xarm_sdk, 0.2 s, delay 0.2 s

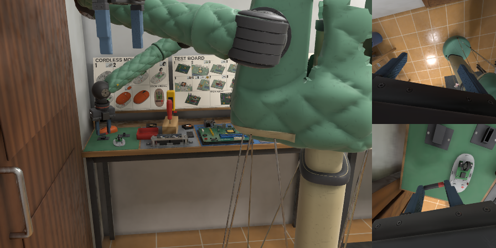R 853 -204 61, 9 -7 -99, -59 -81 0, 43. L 298 530 534, 0 0 -100, 0 -100 0, 110. Base. Camera -26 1104 581, 31 -90 -30, -95 -32 -1
right.set_servo_cartesian([852.5, -204.0, 60.7, -180.0, -6.7, -36.3])
right.set_gripper_position(335)
left.set_servo_cartesian([298.0, 529.6, 533.8, 179.9, 0.1, 0.0])
left.set_gripper_position(850)
base.move(0.0, 0.0, 0.0)

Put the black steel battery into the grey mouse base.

right.set_servo_cartesian([795.8, -245.0, 41.7, -180.0, -0.7, -56.3])
right.set_gripper_position(278)
left.set_servo_cartesian([297.8, 527.3, 535.0, 180.0, 0.1, 0.0])
base.move(0.0, 0.1, 0.0)
